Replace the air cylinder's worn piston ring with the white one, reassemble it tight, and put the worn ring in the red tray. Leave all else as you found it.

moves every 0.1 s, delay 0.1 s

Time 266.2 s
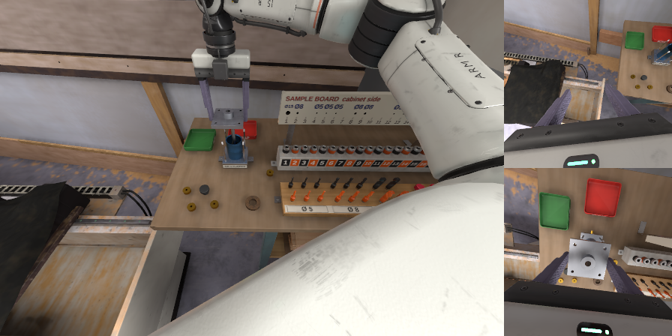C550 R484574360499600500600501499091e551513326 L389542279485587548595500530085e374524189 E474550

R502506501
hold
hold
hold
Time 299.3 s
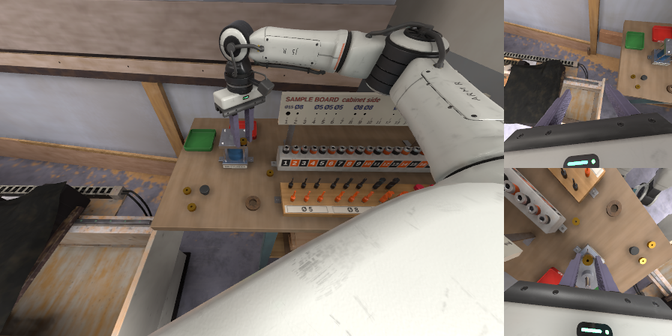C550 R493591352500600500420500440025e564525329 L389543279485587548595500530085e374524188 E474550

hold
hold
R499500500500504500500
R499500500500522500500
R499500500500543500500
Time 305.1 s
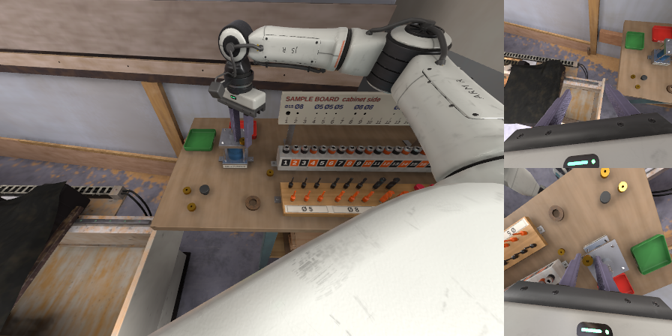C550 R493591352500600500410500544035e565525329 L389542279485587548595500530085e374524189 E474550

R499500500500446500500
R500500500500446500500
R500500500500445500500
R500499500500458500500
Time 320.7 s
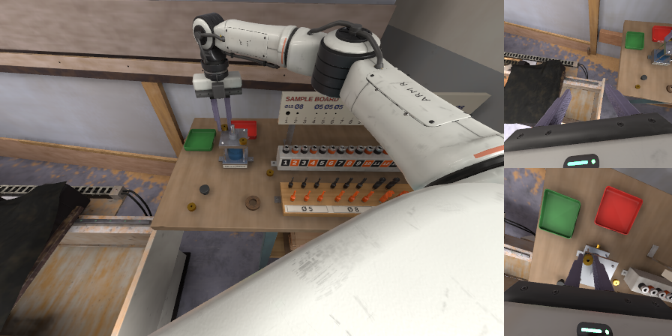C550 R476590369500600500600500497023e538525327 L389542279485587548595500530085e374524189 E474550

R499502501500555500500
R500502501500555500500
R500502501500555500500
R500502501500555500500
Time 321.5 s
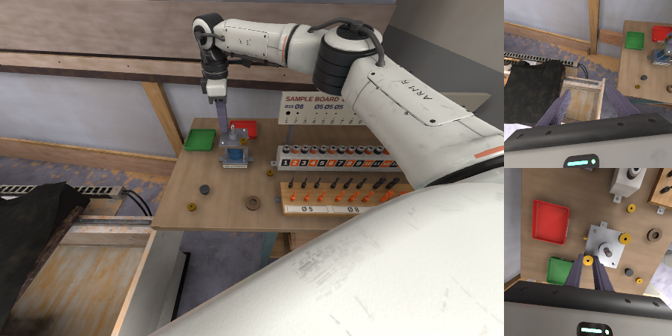C550 R476590369500600500494500400023e538524326 L389542279485587548595500530085e374524189 E474550

hold
hold
R500502500500500500511
hold
hold
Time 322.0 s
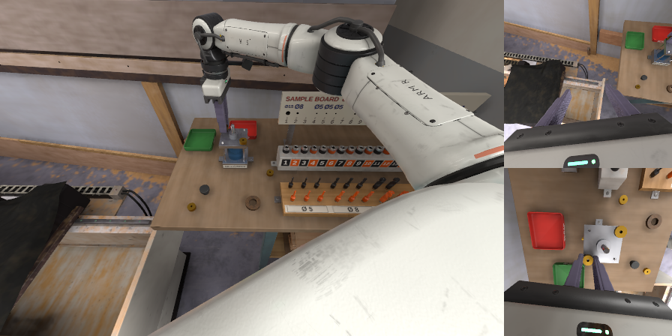C550 R476590369500600500489500401023e538524326 L389542279485587548595500530085e374524189 E474550

hold
R500499500500487500500
R500499500500465500500
R500500500500450500500
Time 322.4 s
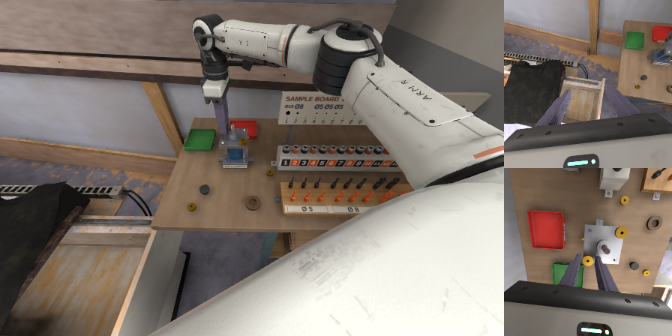C550 R476590369500600500504500400034e538524326 L389542279485587548595500530085e374524189 E474550

R500500500500445500500
R500500500500444500500
R500500500500445500500
R500500500500445500500
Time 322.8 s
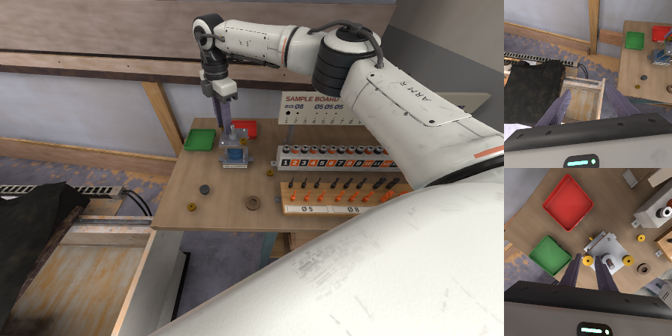C550 R476590369500600500576500435034e538525326 L389542279485587548595500530085e374524189 E474550

R500500500500445500500
R500500500501445500500
R500500500501445500500
R500499500500445500500
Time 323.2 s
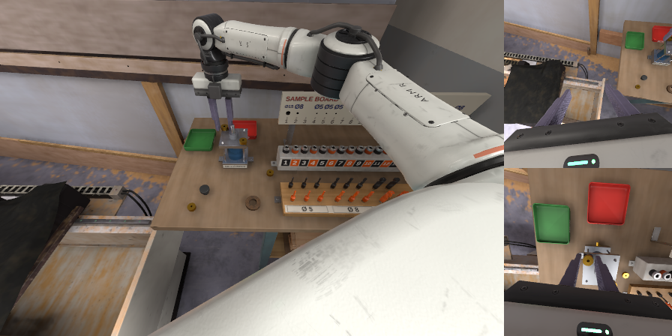C550 R476590369500600500599500513034e539525327 L389542279485587548595500530085e374524189 E474550

R500499501500445500500
R500500500500445500500
R500500500500444500500
R500500500500444500500e499496500
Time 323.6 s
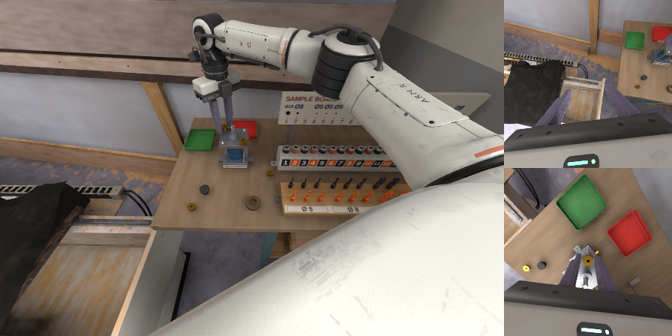C550 R476590369500600500557500582034e539526327 L389542279485587548595500530085e374524189 E474550

R500500500500445500500
R500499500500445500500
R500500500500445500500
R500500500500445500500
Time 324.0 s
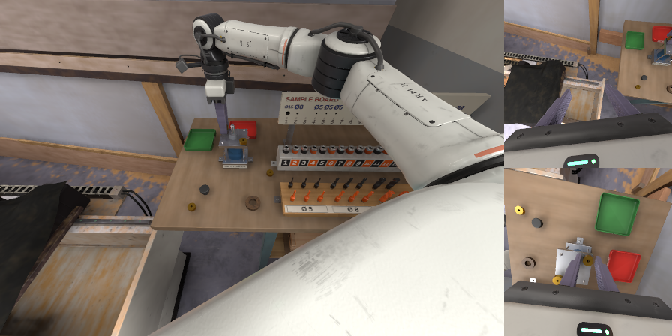C550 R476590369500600500477500597034e539526327 L389543279485587548595500530085e374524189 E474550

R500500500500445500500
R500500500500445499500
R500500500500445499500
R500500500500445500500
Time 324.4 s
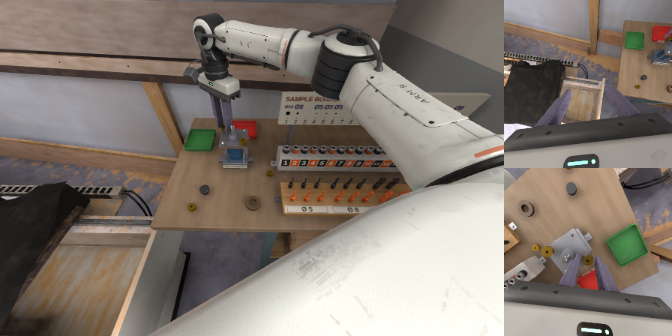C550 R476590369500600500413500549034e538526326 L389542279485587548595500530085e374524189 E474550

R500500500500445500500
R500500500500445500500
R499500500500445500500
R500500500500457500500
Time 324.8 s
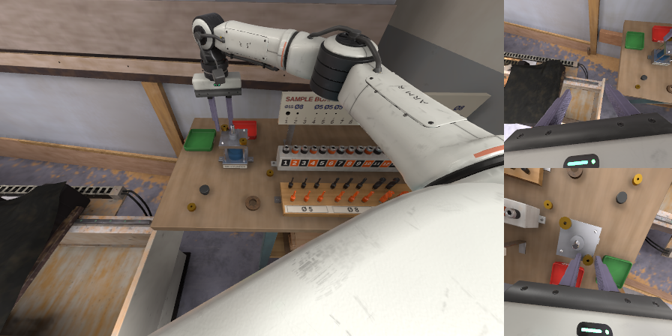C550 R476590369500600500405500468034e538527327 L389542279485587548595500530085e374524189 E474550

R500500500500479500500
hold
hold
R500500500500500500466
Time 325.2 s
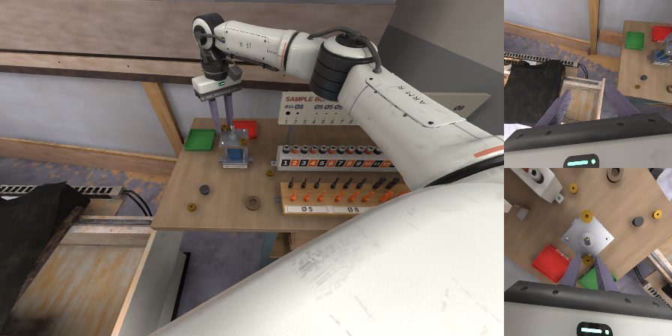C550 R476590369500600500418500442034e538527327 L389542279485587548595500530085e374524189 E474550

hold
hold
hold
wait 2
R500500499500504500500
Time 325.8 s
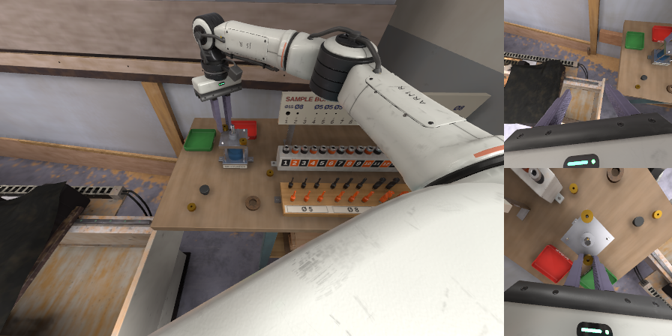C550 R476590369500600500418500442023e538527327 L389542279485587548595500530085e374524189 E474550

R500500499500523500500
R500500499500544500500
R500500499500554500500
R500501499500555500500
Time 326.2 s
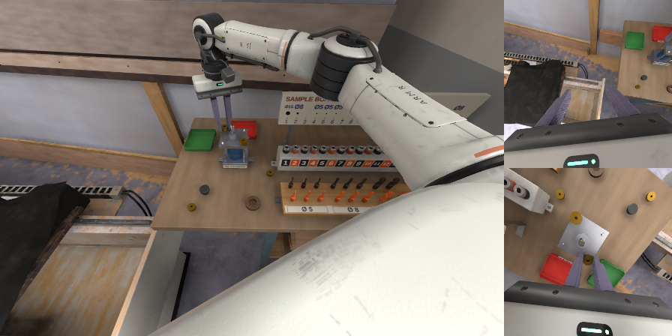C550 R476590369500600500401500483023e539527327 L389542279485587548595500530085e374524188 E474550

R499501499500555500500
R499501499500555500500
R499501499500555500500
R499501499500555500500
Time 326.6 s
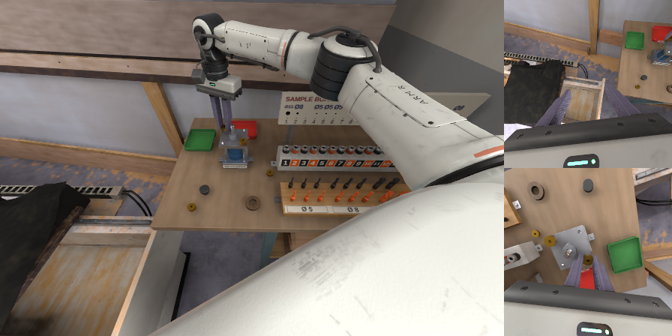C550 R476590369500600500421500562023e538527327 L389542279485587548595500530085e374524189 E474550

R499501499500556500500
R499501500500556501500
R499501500500555501500
R499501500500555500500
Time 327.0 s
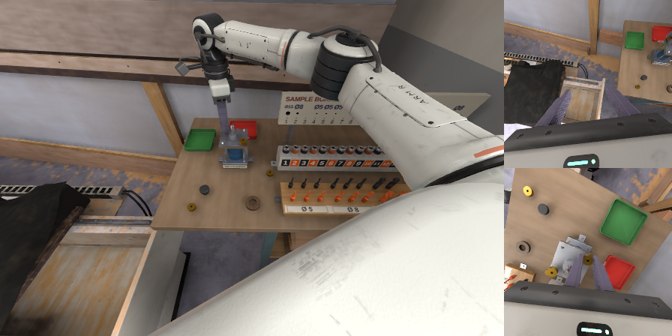C550 R476590369500600500493500600023e538526327 L389542279485587548595500530085e374524189 E474550

R499501500500555500500e500496499
R499501500500555501500
R499501500500555500500
R499502500500555500500
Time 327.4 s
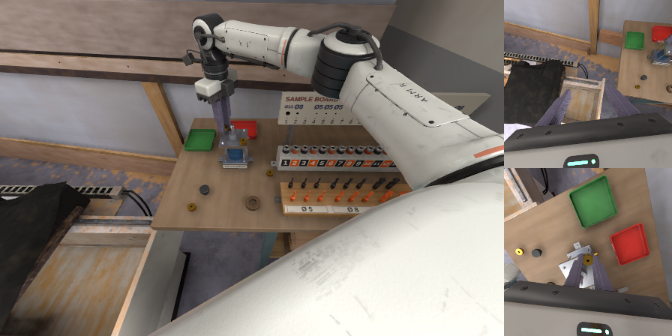C550 R476590369500600500569500572023e538525326 L389542279485587548595500530085e374524189 E474550

R499502500500555500500
R499502500500556500500
R499502500500556500500
R499502500500555500500
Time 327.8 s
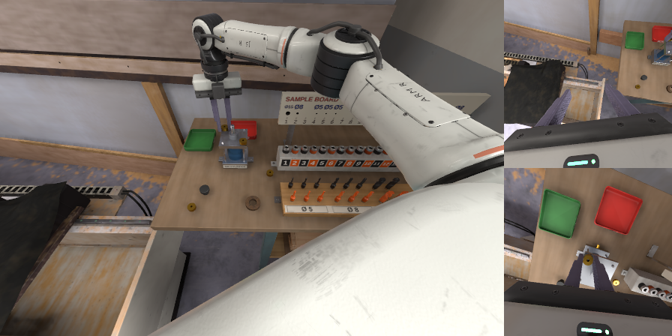C550 R476590369500600500600500497023e538525326 L389542279485587548595500530085e374524189 E474550

R500502500500555500500
R500502500500555500500
R500502500500555500500
R500502500500555500500
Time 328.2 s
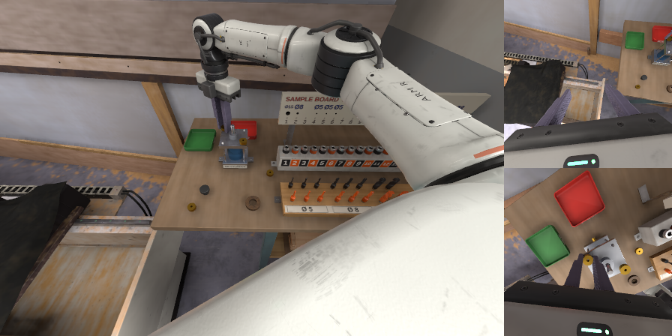C550 R476590369500600500565500424023e538524326 L389543279485587548595500530085e374524189 E474550

R500502500500555500500
R500502500500552500500
R500502500500532500500
R500502500500511500500
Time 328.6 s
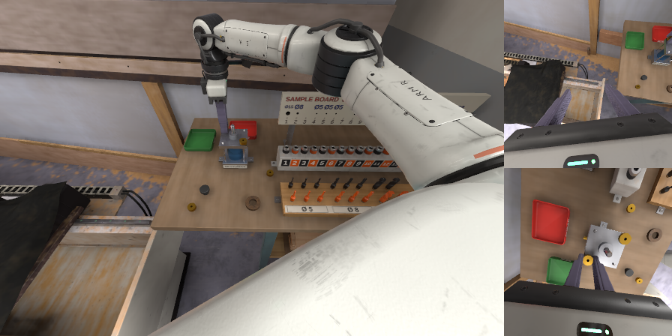C550 R476590369500600500494500400023e538524326 L389543279485587548595500530085e374524189 E474550

hold
hold
R500502500500500500511
hold
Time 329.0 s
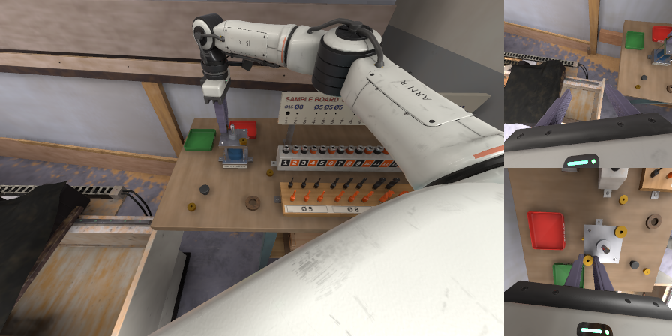C550 R476590369500600500489500401023e538524326 L389543279485587548595500530085e374524189 E474550

hold
hold
R501500500500496500500
R500500500500476500500
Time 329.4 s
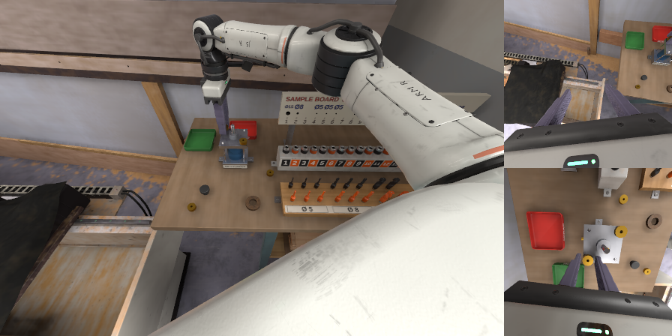C550 R476591369500600500491500400034e538524326 L389542279485587548595500530085e374524189 E474550

R500500500500456500500
R500500500500447500500
R500500500500445500500
R500500500501445500500
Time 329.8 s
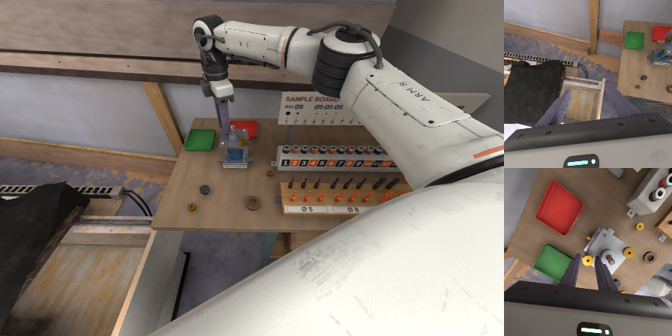C550 R476591369500600500561500421034e538525326 L389542279485587548595500530085e374524189 E474550

R500500500501445500500
R500499501500445500500
R500499501500445500500
R500500500500444500500
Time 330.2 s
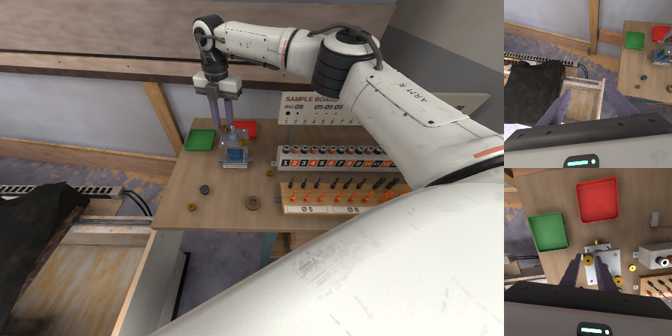C550 R476591369500600500600500491034e538526326 L389543279485587548595500530085e374524189 E474550

R500500499500444500500
R500500500500445500500
R500500500500445500500
R500500500500445500500
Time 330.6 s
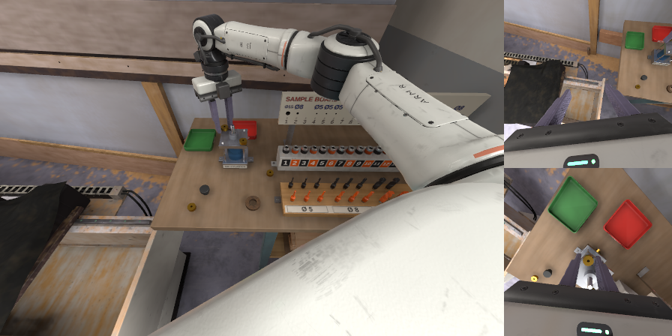C550 R476591369500600500573500568034e538526327 L389543279485587548595500530085e374524189 E474550

R500500500500445500500
R500500500500445500500
R500500500500445500500
R500500500500445500500
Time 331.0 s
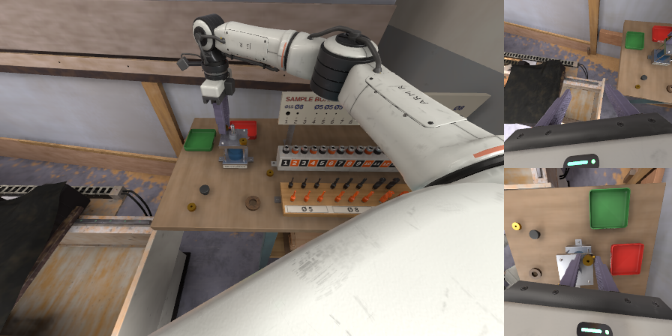C550 R476590369500600500498500600034e538527327 L389543279485587548595500530085e374524189 E474550

R500500500500445500500
R500500500500445500500
R500500500500445500500
R500500500500444500500
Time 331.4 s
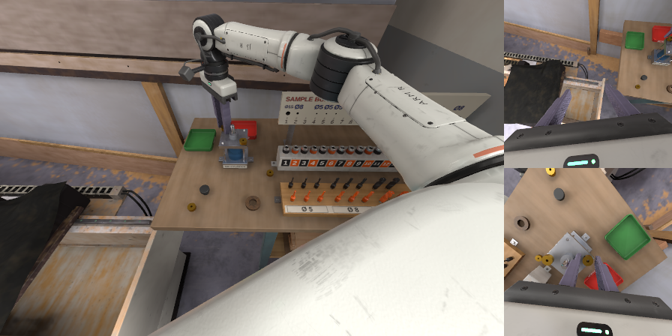C550 R476590369500600500425500566034e538527327 L389543279485587548595500530085e374524189 E474550

R500500500500444500500
R500499500500445500500
R500499500500445500500
R500500500500445500500
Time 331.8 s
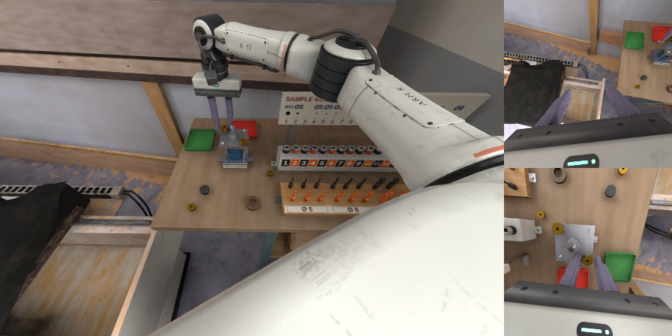C550 R476590369500600500401500488034e538528327 L389543279485587548595500530085e374524189 E474550

R500500500501449500500
R500500500501468500500
hold
hold
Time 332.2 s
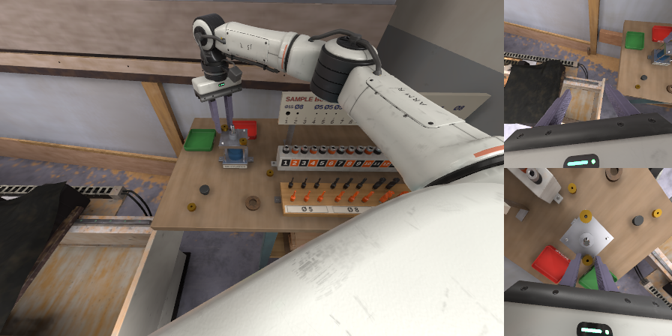C550 R476590369499600500418500442034e539528327 L389543279485587548595500530085e374524189 E474550

hold
R500500500500500500466
hold
hold
hold
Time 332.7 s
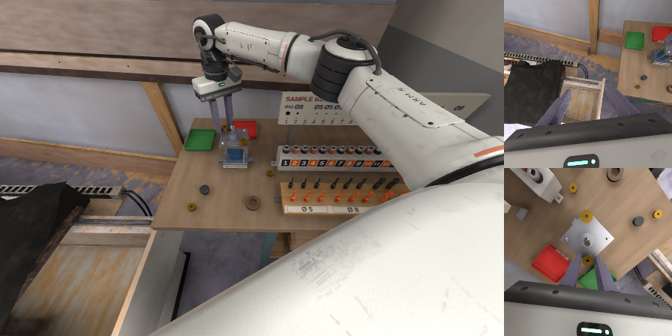C550 R476590369500600500418500443023e539528327 L389543279485587548595500530085e374524189 E474550

hold
hold
R500500500500512500500e499496500
R500500500500535500500
R500500500499550500500
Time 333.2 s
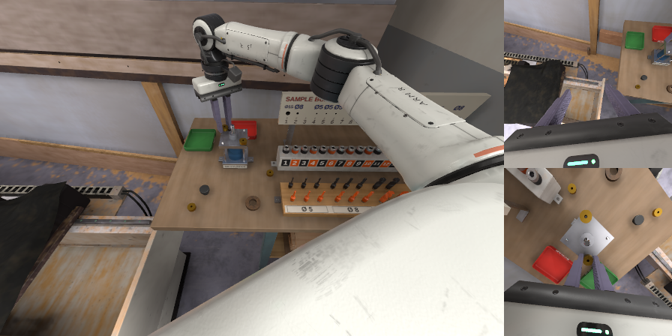C550 R476590369500600500411500455023e539527327 L389543279485587548595500530085e374524189 E474550

R499500500499554500500
R499500500500555500500
R499500500500555500500
R499500500500555500500
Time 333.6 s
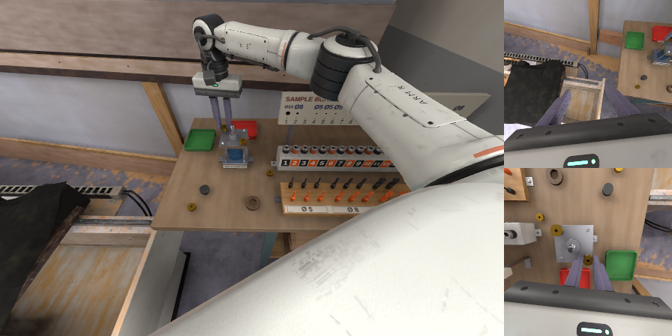C550 R476590369500600500406500535023e538527327 L389543279485587548595500530085e374524189 E474550

R499501500500555500500
R499501500500556500500
R499501500500556500500
R499501500500555500500
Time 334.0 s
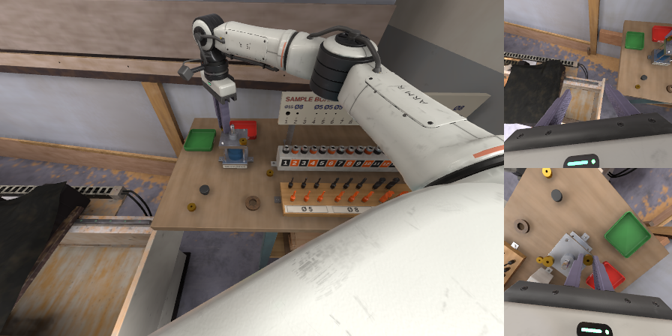C550 R476590369500600500463500593023e538526327 L389542279485587548595500530085e374524189 E474550

R499501500500555500500
R499501500500555500500
R499501500500555500500
R499501500500555500500
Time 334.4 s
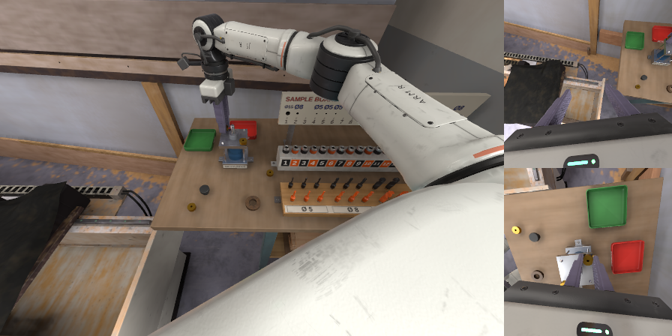C550 R476590369500600500544500590023e538526327 L389543279485587548595500530085e374524189 E474550

R499501500500555500500
R499501500500555500500e501496499
R499501500500555500500
R499501500500555500500
